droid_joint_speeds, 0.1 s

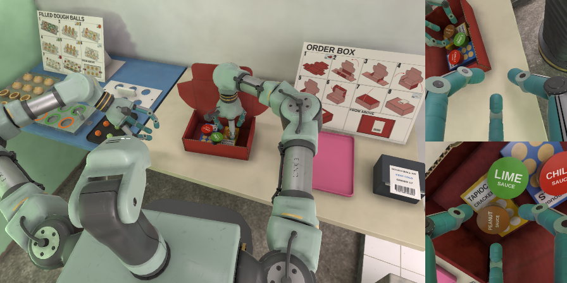R joints 100 8 -103 66 134 -100 69, 588 -27 865, 0 0 -100, 95 30 0, 64, tips 0 -40 146, 34 20 147, -34 20 146. L joints 115 65 -109 110 150 -71 56, 451 214 967, 6 -66 -75, -100 -4 -5, 34, tips 0 25 147, 22 -12 146, -22 -12 146. Torso joints 250. Base. Camera -82 -161 1593, 62 19 -76, 20 -98 -8

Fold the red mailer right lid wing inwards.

[0.28, 0.21, 0.15, 0.24, 0.27, -0.13, 0.02, 0.51, 0.000, 0.000, 0.000, 0.000, 0.000, 0.000, 0.000, 0.000, 0.000, -0.22, -0.57, 0.04, 0.00, -0.44, 0.58, 0.26, 0.76, 0.000, 0.000, 0.000, 0.000, 0.000, 0.000, 0.000, 0.000, 0.000, 0.000, 0.000, 0.000, 0.00]
